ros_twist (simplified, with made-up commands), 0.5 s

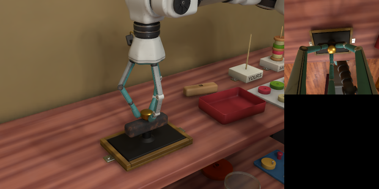R 484 101 95, 0 0 -100, -61 -79 0, 31, tips 0 -21 199, 20 11 199, -19 10 200. Camera -106 564 526, 71 -54 -45, -61 -79 0

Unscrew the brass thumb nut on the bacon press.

twist: {linear: {x: 0.000, y: 0.000, z: 0.000}, angular: {x: -0.01, y: -0.01, z: -0.20}}
gripper: {position: 0.040}
thumb: {thumb_x: 0.000, thumb_y: -0.009, thumb_z: 0.000}
index: {index_x: 0.003, index_y: 0.002, index_z: 0.000}
middle: {middle_x: -0.007, middle_y: 0.004, middle_z: 0.000}
